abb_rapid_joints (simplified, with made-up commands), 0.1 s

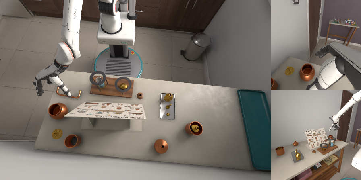R joints 13 16 111 126 -41 -30, 673 -256 231, 50 -3 -87, -6 -100 0, 136, tips 21 -16 175, 33 146 178, 9 149 178, -14 57 94, -30 55 84. Torso joints 517. Base. Camera 907 177 940, -36 3 -93, -3 100 5
MoveAbsJ [13.5,16.4,110.9,126.3,-41.1,-30.0], v10, fine, tool0;
g_MoveTo 136.3;
Set_thumb [20.9,-15.9,175.0];
Set_index [33.5,146.0,177.9];
Set_middle [9.1,148.9,177.8];
Set_ring [-14.3,56.7,94.2];
Set_little [-30.1,55.3,84.3];
Set_torso [516.9];
Set_base [0.0,0.0,0.0];

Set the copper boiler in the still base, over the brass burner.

MoveAbsJ [13.4,16.3,111.0,126.2,-41.3,-29.8], v200, fine, tool0;
Set_thumb [20.9,-16.0,175.4];
Set_index [33.6,149.2,177.6];
Set_middle [9.2,149.1,177.8];
Set_ring [-14.4,56.7,94.2];
Set_little [-29.7,55.2,84.3];
Set_base [9.7,-32.4,0.0];
